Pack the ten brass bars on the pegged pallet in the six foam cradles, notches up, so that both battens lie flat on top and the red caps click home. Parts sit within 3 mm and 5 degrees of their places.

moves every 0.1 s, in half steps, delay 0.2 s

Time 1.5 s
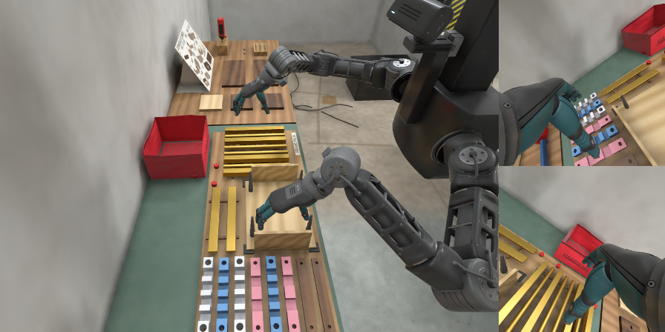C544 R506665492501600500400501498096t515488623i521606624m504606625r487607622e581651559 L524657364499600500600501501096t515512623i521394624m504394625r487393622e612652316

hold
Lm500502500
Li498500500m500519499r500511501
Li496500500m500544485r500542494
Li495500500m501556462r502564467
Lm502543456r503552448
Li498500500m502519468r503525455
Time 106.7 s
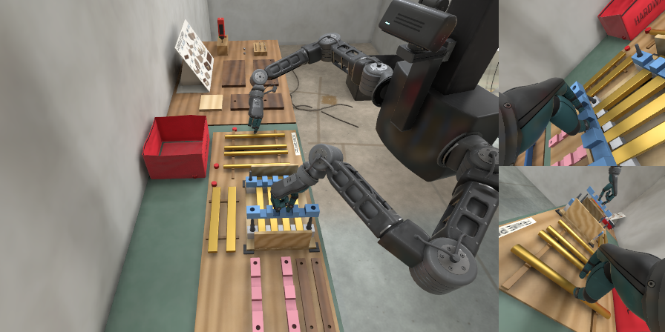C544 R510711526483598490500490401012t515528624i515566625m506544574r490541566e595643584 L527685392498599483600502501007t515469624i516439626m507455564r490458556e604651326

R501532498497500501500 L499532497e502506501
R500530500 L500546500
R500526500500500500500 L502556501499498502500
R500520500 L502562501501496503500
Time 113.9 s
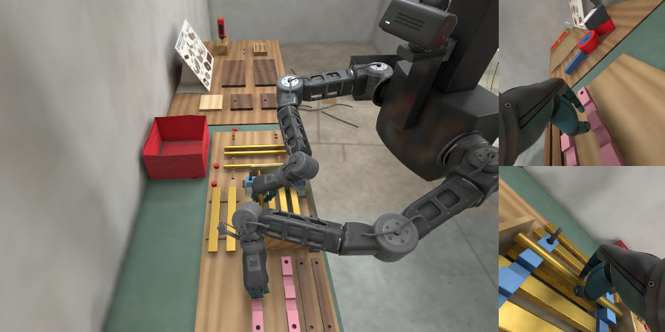C544 R512706417490598518400490499006t515531624i516560625m507545563r489543556e541649499 L506709341516599500499500600011t515472624i515435625m506457574r490460566e587659348

hold
Rt501509498i501493498
R500498500t500503499i500498499
Rt500499500i500501500
R500494500t500497500i500502500e499488497
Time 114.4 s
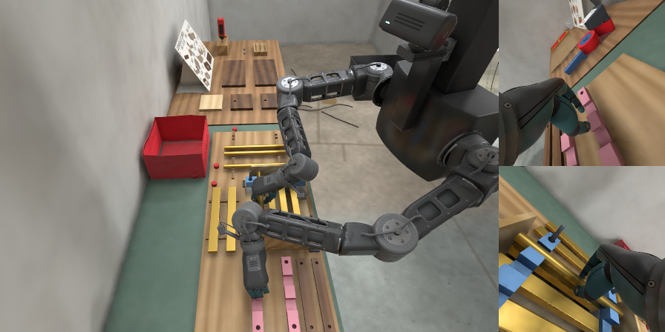C544 R512707417490598518400490499007t515531624i516561625m507545563r489543556e541649499 L505709341516599500499500600011t515472624i515435625m506457574r490460566e587659348

R500484500i500502500
R500468500
R500448504500494500500i500502500m500500502r500499502
R498430510500486500500m500499506r500499505
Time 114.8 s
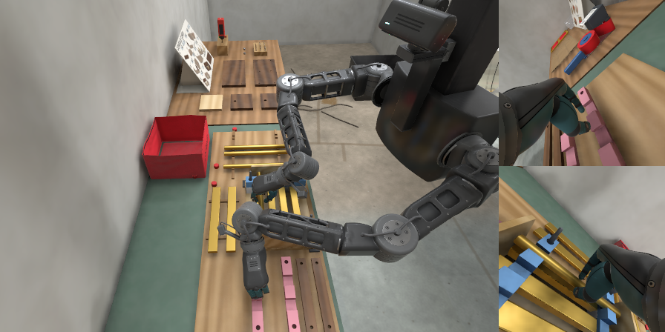C544 R512705417490598518400490499010t515529624i516563625m507545563r489543556e541647499 L505709341516599500499500600011t515472624i515435625m506457574r490460566e587659348

R499430525500476500500m500499504r500499506
R499440542500468500500i499501500m500499507r501499505
R498460561500464500500r501499505e506476598
R499480572500464500500m499500505r501499504e514482610
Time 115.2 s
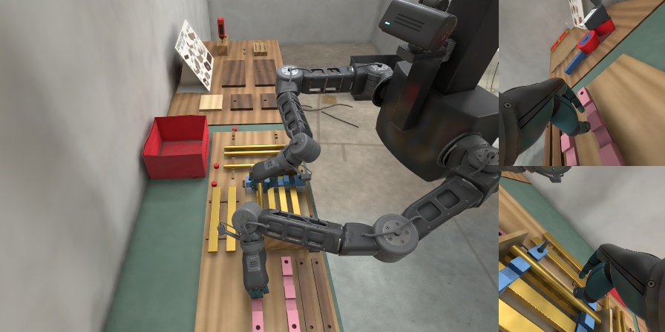C544 R512691421488598516402490486011t515528624i516565625m507544568r489541561e541642506 L505709341516599500499500600011t515472624i515435625m506457574r490460566e587659348

R497500576501464498500
R499512577501464498500m500500502
R499516577500464500500r500500501
R497522576500462500500m500500501
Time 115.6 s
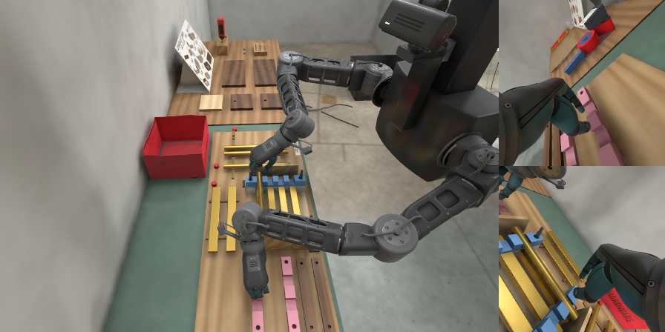C544 R511687434484598513408490463011t515528624i515566625m506544573r490540565e544638529 L505710341516599500499500600011t515472624i515435625m506457574r490460566e587659348

R497524576500462500500
R497524576500464500500e561506593
R497522576500464500500e564500586
R497524576501464498500
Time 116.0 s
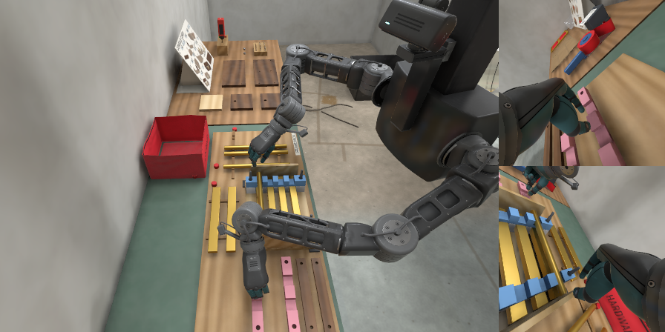C544 R511691450481598508422490439011t515528624i515566625m506544574r490540566e554641552 L505709341516599500499500600011t515472624i515435625m506457574r490460566e587659348

R497524576501464498500
R497522576501464498500
R496522578500464500500
R496524578500462500500
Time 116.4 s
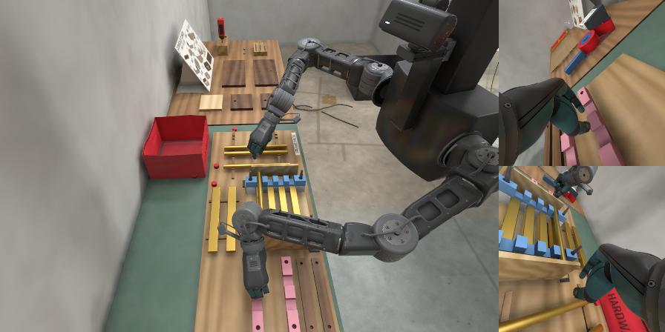C544 R511697469480598502444490418011t515528624i515566625m506544574r490540566e569642568 L506709341516599500499500600011t515472624i515435625m506457574r490460566e587659348

R497524576500462500500
R495522575500464500500
R495524575500464500500
R496526573500462500500
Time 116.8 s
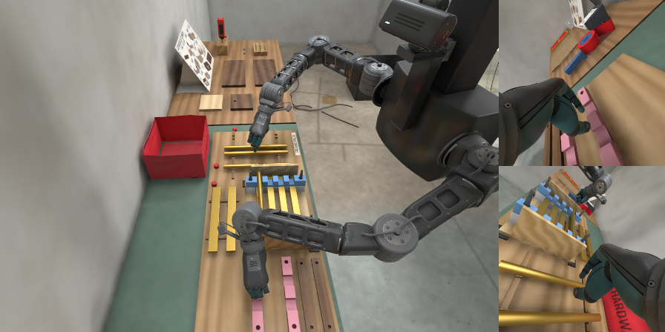C544 R510702485480598496468490406011t515528624i515566625m506544574r490540566e581643577 L506709341516599500499500600011t515472624i515435625m506457574r490460566e587659348

R499528572500462500500
R497528565500466500500
R498526546500480500500
R500520523
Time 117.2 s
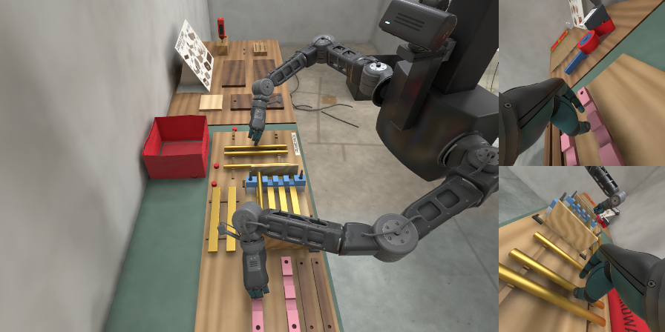C544 R510708501482598490495489401011t515528624i515566625m506544574r490540566e587644580 L505709341516599500499500600011t515472624i515435625m506457574r490460566e587659348

R501512509
hold
hold
hold
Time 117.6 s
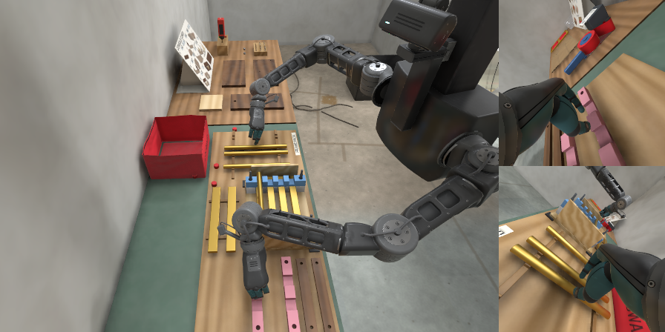C544 R510711506482598489500489401011t515528624i515566625m506544574r490540566e588644581 L506709341516599500499500600011t515472624i515435625m506457574r490460566e587659348

R501512498500498500500
R501524498
R500532500
R499532502503500499500
R500526500
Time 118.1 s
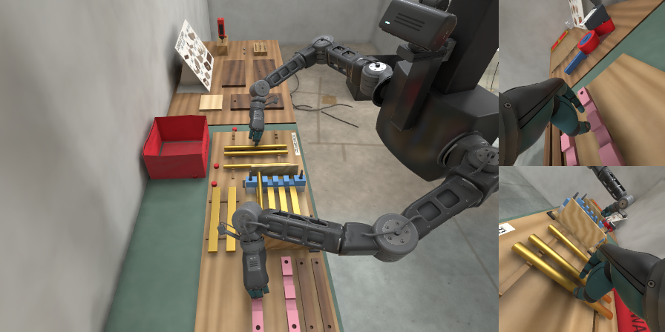C544 R510714506482598489501489401011t515528624i515566625m506544574r490540566e587644580 L505709341516599500499500600011t515472624i515435625m506457574r490460566e587659348

R500520500500500500500
hold
R500504500
hold
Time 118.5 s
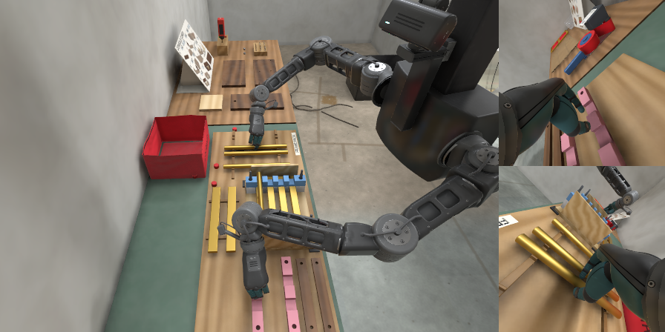C544 R510719506483598490501490401011t515528624i515566625m506544574r490540566e586645579 L505709341516599500499500600011t515472624i515435625m506457574r490460566e587659348

hold
Rt500504500i500495500
hold
Ri501495500
Rt500499500i500499500
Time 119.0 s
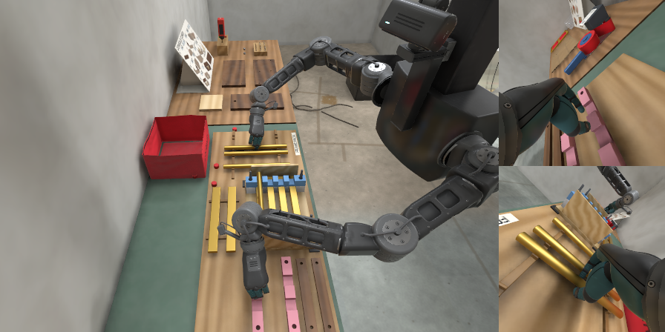C544 R510720506483598490501490401010t515529624i515565625m506544574r490540566e585646579 L505709341516599500499500600011t515472624i515435625m506457574r490460566e587659348

Rt501503499i501495498r500500499
Rt501508498i501491497m500500497r500500497
Rt501511497i502489497
Rt501511497m500500497r500500497
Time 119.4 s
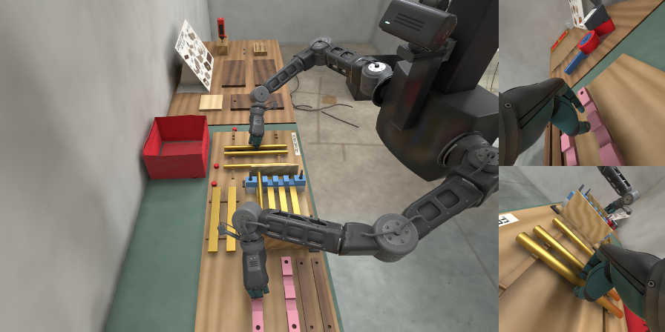C544 R510720506483598490501490401008t515530624i515562626m506544574r490540566e586646579 L505709341516599500499500600011t515472624i515435625m506457574r490460566e587659348

Rm500500497r500500497
Ri501490497m500500497
Rm500500497r500500497
R500496500m500500497r500500497
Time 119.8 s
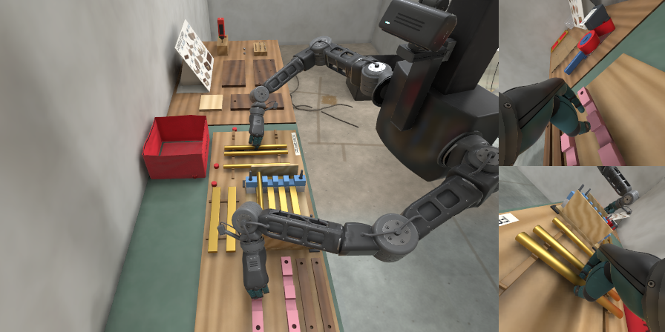C544 R510720506483598490501490401006t516532624i516561625m506544570r490540562e585646579 L505709341516599500499500600011t515472624i515435625m506457574r490460566e587659348

R500486500
R500470500m500500497r500501497
R500446496500506500500
R499426491500514500500m500500497
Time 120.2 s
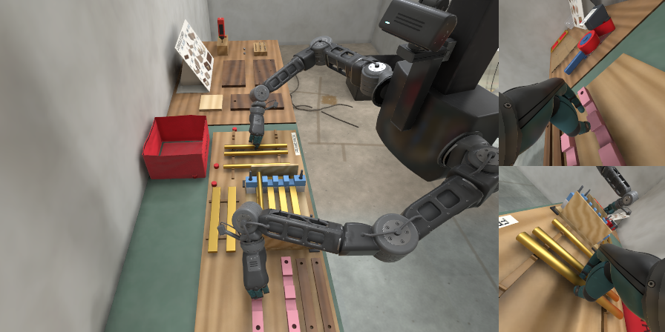C544 R510719506483598490501490401006t515531624i516560625m506544567r490540559e586645580 L506709341516599500499500600011t515472624i515435625m506457574r490460566e587659348

R503422480500526500500m500501498r499501499
R506428466500534500500
R508440450500536500500
R509452437500538500500
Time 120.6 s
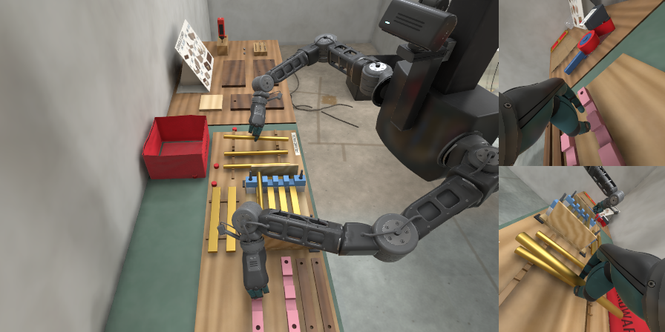C544 R510703503481598493487490401006t515531624i516560625m507545564r490542556e590643581 L505709342516599500499500600011t515472624i515435625m506457574r490460566e587659348

R510466429500538500500
R511476425498538499500
R512484421498538499500e453494476 Le500500500
R512490421500538500500e442492467
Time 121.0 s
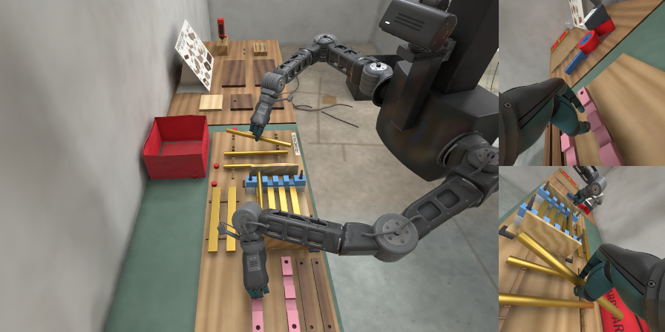C544 R512694489480598499460491409006t515531624i516560625m507545563r489542556e588642581 L505709341516599500499500600011t515472624i515435625m506457574r490460566e587659348

R511490421499538502500e433492458
R511492421499538502500
R511492421500538500500
R513492419498538499500
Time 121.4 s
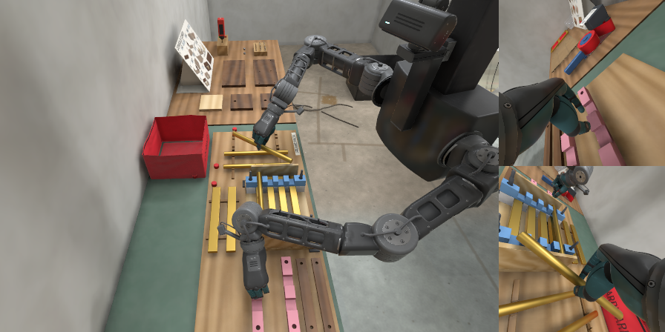C544 R514692474481598504439491421006t515531624i516560625m507545563r489542556e576641574 L506709341516599500499500600011t515472624i515435625m506457574r490460566e587659348

R511490419497538501500
R511492421499538502500e425492403
R511492421500538500500
R511492421500538500500
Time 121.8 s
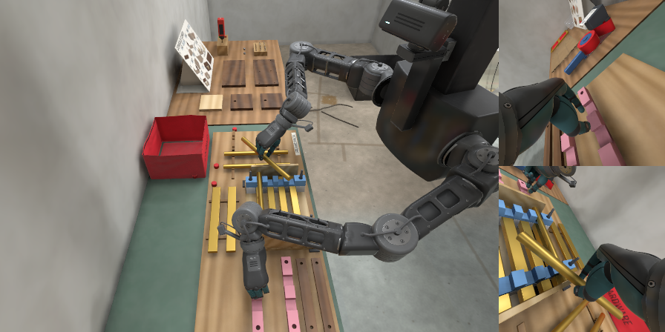C544 R517691455482598509418490444006t515531624i516560625m507545563r489542556e559641558 L506709341516599500499500600011t515472624i515435625m506457574r490460566e587659348

R511494421500536500500
R513494419500536500500e461492376
R512496421502536501500 Le498498499
R511500421502536501500
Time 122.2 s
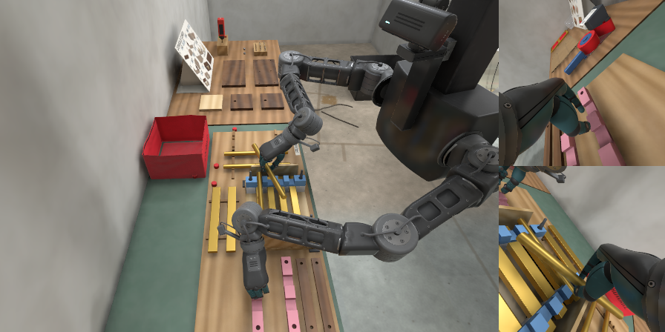C544 R519689438486598514405490469006t515531624i516560625m507545563r489542556e545640534 L505709341516599500499500600011t515472624i515435625m506457574r490460566e587659348

R512510423500534500500
R513524432500528500500
R507526458500514500500
R503522482500504500500
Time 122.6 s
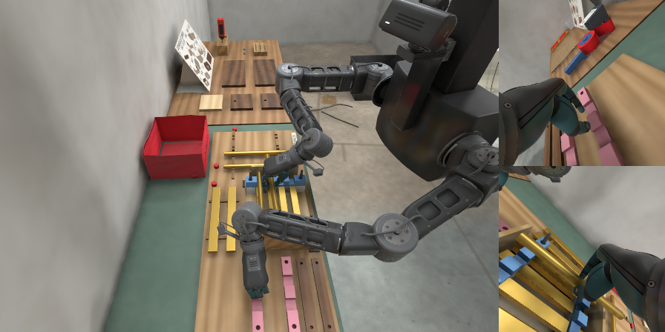C544 R521691421490598518401491495006t516531624i516560625m507545563r489542556e541640507 L505709341516599500499500600011t515472624i515435625m506457574r490460566e587658348

R499512497
hold
hold
hold
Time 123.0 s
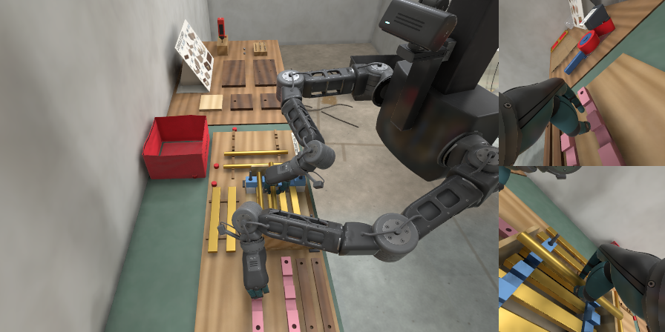C544 R522695417491598519400491499006t516531624i516560625m507545563r489542556e541643499 L505709342516599500499500600011t515472624i515435625m506457574r490460566e587658348

R498506499
R497514501
R499530502498498499500
R500542500497496501500
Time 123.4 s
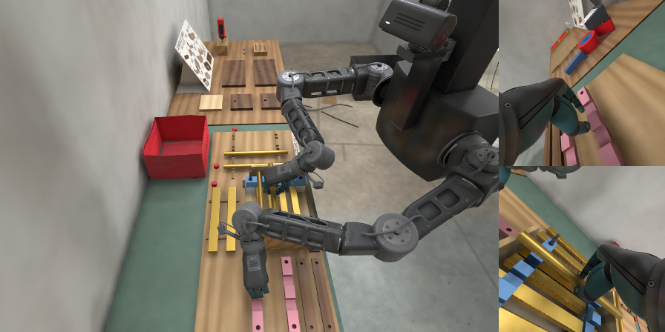C544 R522695417490598518400490499006t516531624i516560625m507545563r489542556e541644499 L505709341516599500499500600011t515472624i515435625m506457574r490460566e587658348

R500544500
R500536500
R500526500e501506498
R500518500
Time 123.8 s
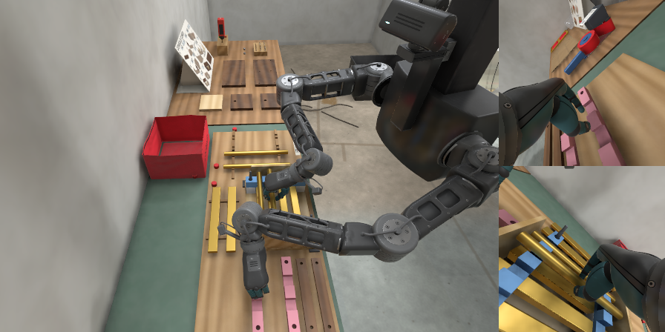C544 R522704418490598517401490497006t516531624i516560625m507545563r489542556e541648500 L506710341516599500499500600011t515472624i515435625m506457574r490460566e587658348

R500508500
R500504500
hold
hold
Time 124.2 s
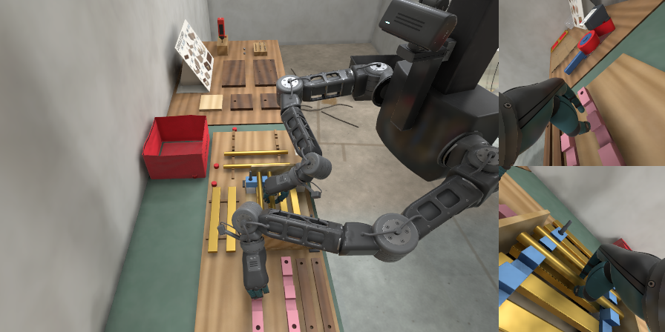C544 R522707418489598517401490497006t516531624i516560625m507545563r489542556e541649500 L505709341516599500499500600011t515472624i515435625m506457574r490460566e587658348

R500500500t500508498i501492498r500501500
Rt500503499i500497499
R500498500t500499500i500501500r500499500
R500494500t500497500i500503500r500499500
R500484500
R500468500500498500500
R499448504500494500500i499502500m500499503r500499503
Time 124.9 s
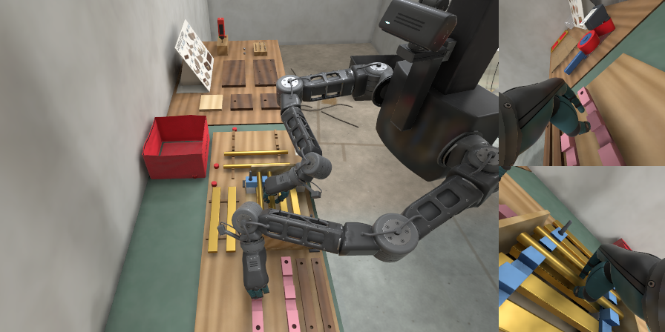C544 R522707417490598517401490497009t515530624i515562626m507545563r489542556e541649500 L505709341516599500499500600011t515472624i515435625m506457574r490460566e587658348

R498432510500486500500m500498504r500499505
R496432522500476500500m500497505r501499507e496460552
R495440537500468500500m500500506r501499506e500460573 Le500500500
R491456552500464500500r500499505
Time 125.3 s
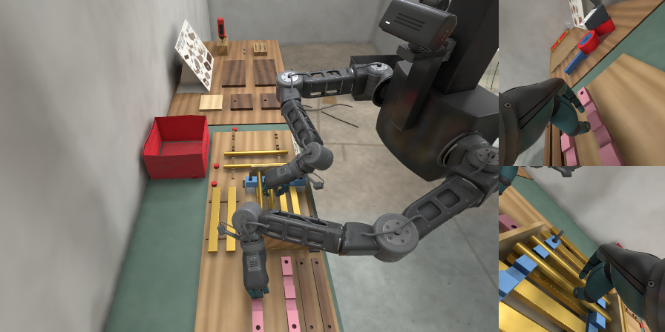C544 R522696418489598517401490492011t515529624i515565626m507544566r489541559e541644503 L505709341516599500499500600011t515472624i515435625m506457574r490460566e587658348

R491476565500464500500m500501504r500500503
R491494569500464500500
R490506571501464498500m500500502
R488514570501464498500m499500502
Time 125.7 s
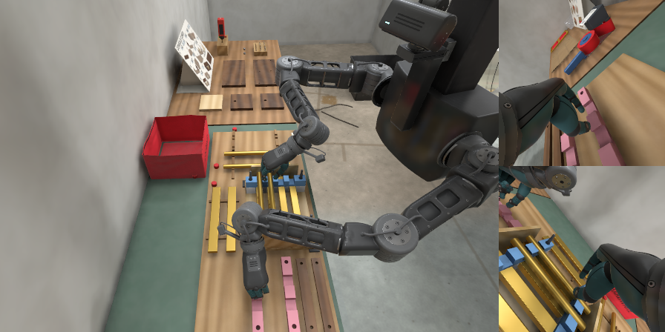C544 R520687427485598513405490470011t515529624i515566626m507543571r490540565e542639522 L505709341516599500499500600011t515472624i515435625m506457574r490460566e587658348

R488518570500464500500e547506607
R488520570500462500500e554502600
R488518570500462500500
R489520569500464500500
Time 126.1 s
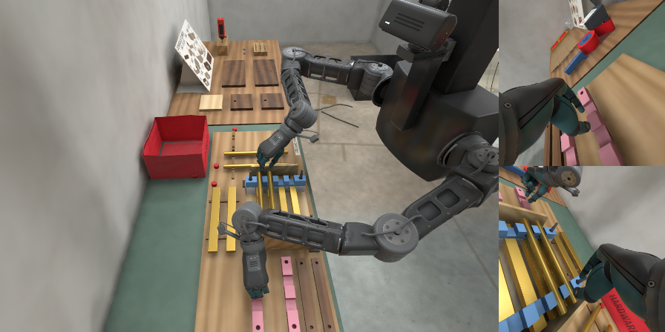C544 R518689444482598508419490442011t515528624i515566626m506543574r490540566e550640545 L505709341516599500499500600011t515472624i515435625m506457574r490460566e587658348

R489520569500464500500
R488520570500464500500
R488520570501464498500
R488520570501464498500
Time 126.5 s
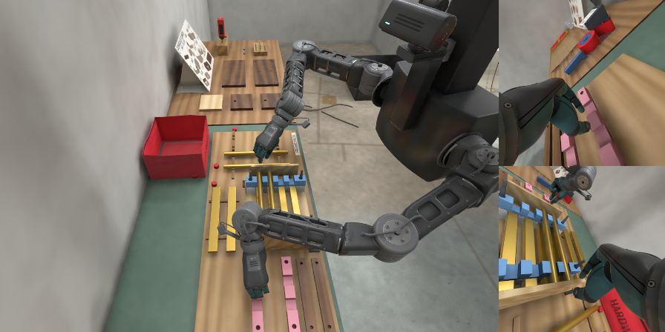C544 R516693459480598503438490422011t515528624i515566626m506543574r490540566e564642564 L505709341516599500499500600011t515472624i515435625m506457574r490460566e587659348

R487520570500462500500
R487522568500462500500
R487522568502464501500
R487524568502464501500
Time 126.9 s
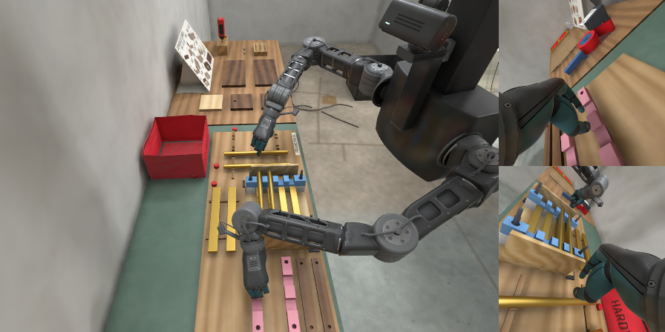C544 R514697472480598498458490410011t515528624i515566626m506543574r490540566e576643574 L505709341516599500499500600011t515472624i515435625m506457574r490460566e587659348

R488528566500462500500
R490536560500466500500
R491542552500472500500
R496538533500484500500
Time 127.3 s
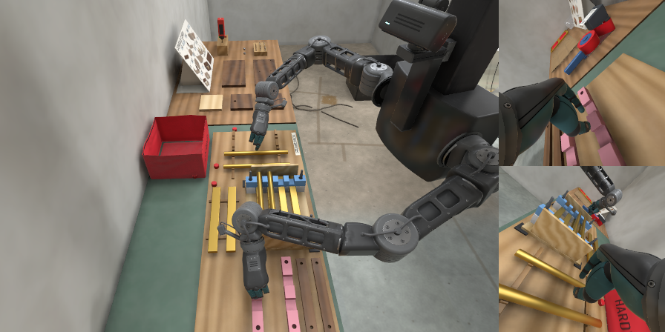C544 R511703488482598492487490401011t515528624i515566626m506543574r490540566e583644578 L505709341516599500499500600011t515472624i515435625m506457574r490460566e587659348

R499528515
R499514504
hold
hold
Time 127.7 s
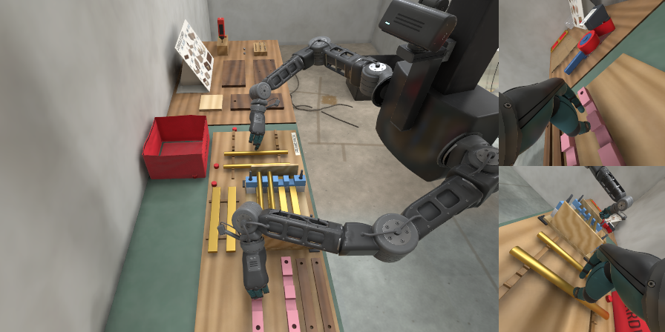C544 R510710496483598489500489401011t515528624i515566626m506543574r490540566e583645578 L505709341516599500499500600011t515472624i515435625m506457574r490460566e587659348

R500500500
R500502500
R501514498500498500500
R501526498
R500530500
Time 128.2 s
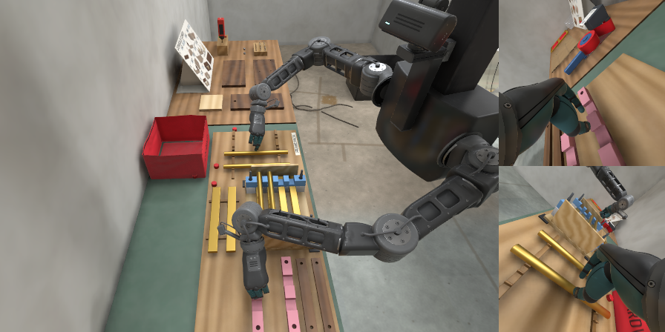C544 R510711496483598490500489401011t515528624i515566626m506543574r490540566e583645578 L505709341516599500499500600011t515472624i515435625m506457574r490460566e587659348

R500530500
R502528501
R500520500e494496498
R500512500
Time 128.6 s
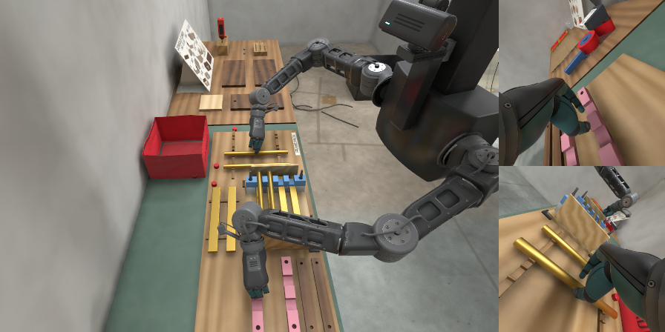C544 R510717496483598489501489401011t515528624i515566626m506543574r490540566e582646577 L505709341516599500499500600011t515472624i515435625m506457574r490460566e587659348

hold
hold
hold
Rt500503501i501494500
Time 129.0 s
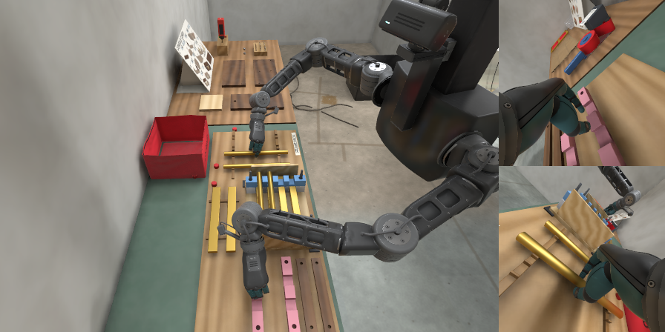C544 R510720496483598489501489401011t515528624i515566626m506543574r490540566e581646577 L505709341516599500499500600011t515472624i515435625m506457574r490460566e587658348

hold
Rt500504500i501494500
Rt500506500i500499500
Rt500505498i500494498
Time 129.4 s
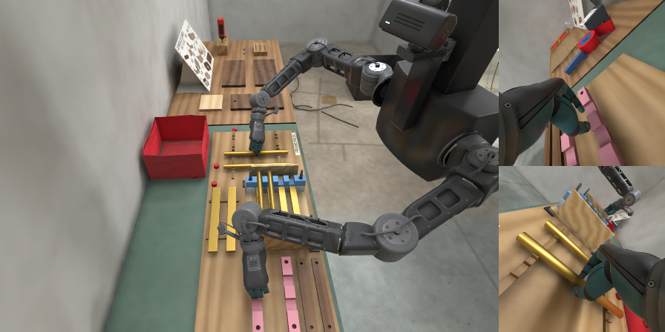C544 R510720496483598489501489401008t515530625i516562626m506543574r490540566e581646577 L505709341516599500499500600011t515472624i515435625m506457574r490460566e587658348

Rt500508498i501490497m500500498r500500498
Rt501511496i502486495m501500497r500500497
Ri502487496
Rt501512496m500500497r500500497
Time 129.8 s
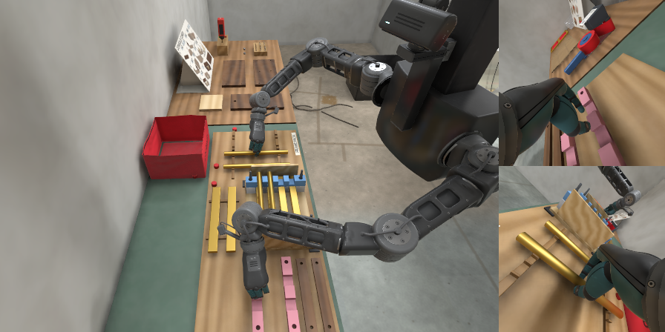C544 R510720496483598489501489401006t515531625i515561626m506543574r490540565e581646577 L505709341516599500499500600011t515472624i515435625m506457574r490460566e587658348

Rm500500497r500500497
Rm500500497
R500496500t501512497m500500497r500500497
R500484500
R500468500m500500497r500501497
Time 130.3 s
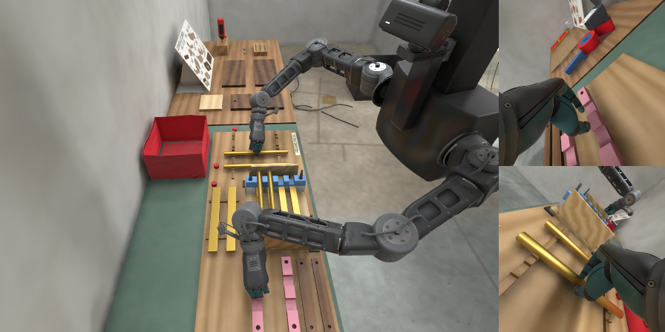C544 R510720496483598489501489401005t515532624i515560626m507543569r490540561e581646577 L505709341516599500499500600011t515472624i515435625m506457574r490460566e587658348

R501446496500506500500
R503430493500516500500m500500497r500501498
R504426482500526500500
R509434471500532500500
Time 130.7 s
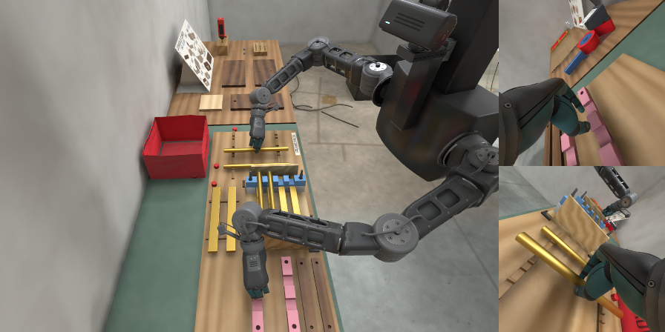C544 R510714495483598490499489401005t515532624i516560626m507544566r490541558e583645578 L505709341516599500499500600011t515472624i515435625m506457574r490460566e587658348

R512442457500536500500m500501498r500501499
R515452448500538500500
R517462438500538500500
R518472434500538500500
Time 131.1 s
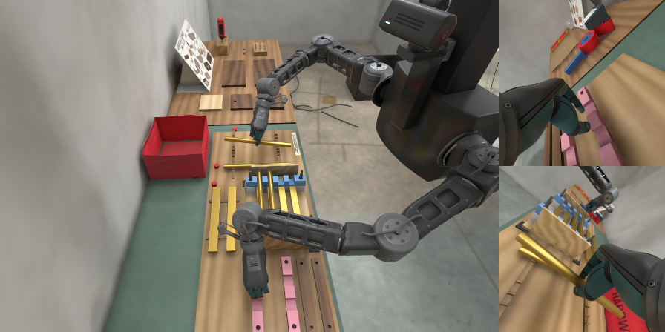C544 R512699490481598494477490403005t515532624i516560626m507544564r490542556e586643580 L506709341516599500499500600011t515472624i515435625m506457574r490460566e587658348

R520482430500538500500
R520488430498538499500e444494466
R520490429498538499500e438492455
R520490430500538500500e431496446
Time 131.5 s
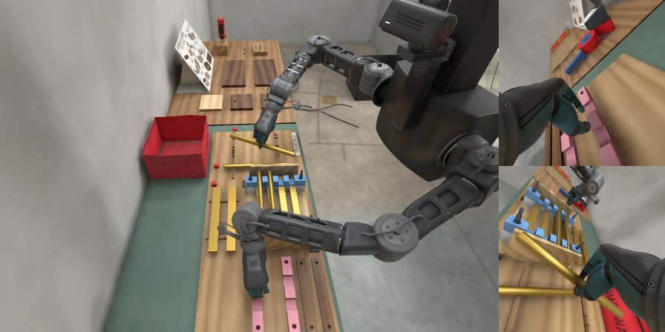C544 R516693476480598501451491413006t515532624i516560626m507545563r490543556e579642576 L506709341516599500499500600011t515472624i515435625m506457574r490460566e587658348

R520492429500538500500e427496434
R520492429499538502500e425492421
R519490428499538502500
R520492429500538500500
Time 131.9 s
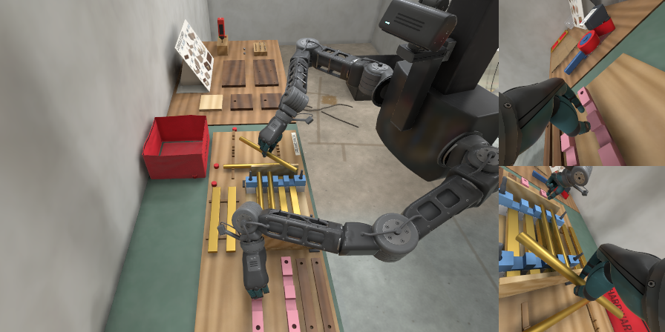C544 R520692461481598506429491430006t515532624i516560626m507545563r490543556e564641564 L506709341516599500499500600011t515472624i515435625m506457574r490460566e587658348

R520492429500536500500
R520492429500536500500
R520494430500538500500
R520494430500538500500e467492378
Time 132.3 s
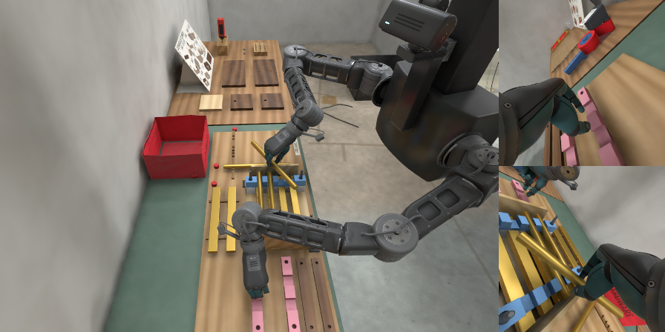C544 R524690446483598512412490453006t515532624i516560626m507545563r490543556e549640543 L505709341516599500499500600011t515472624i515435625m506457574r490460566e587658348

R520498429500536500500
R520502429500536500500
R522512431500532500500e496490385
R519520439500526500500e505470401
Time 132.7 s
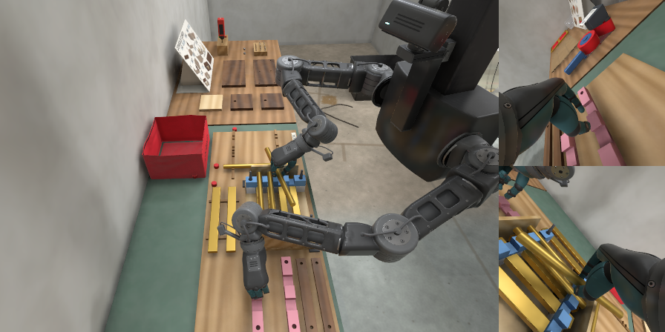C544 R528689431487598516403490479006t515532624i516560626m507545563r490543556e541639518 L505710341516599500499500600011t515472624i515435625m506457574r490460566e587659348

R510524461500516500500e506472438
R504524484e504490472
R500510496
hold
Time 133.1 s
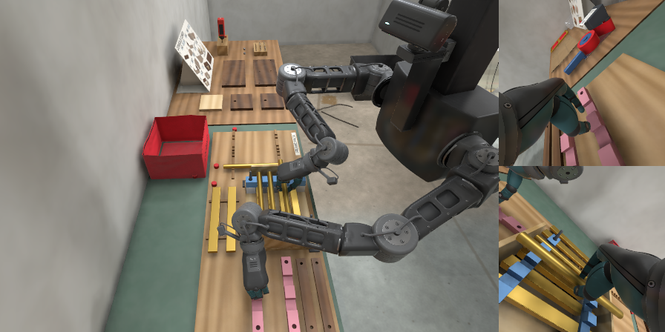C544 R532693418491598518400491499006t515532624i516560626m507545563r490543556e541636498 L506710341517599500499500600011t515472624i515435625m506457574r490460566e587659348

hold
hold
R500504500
R500514500
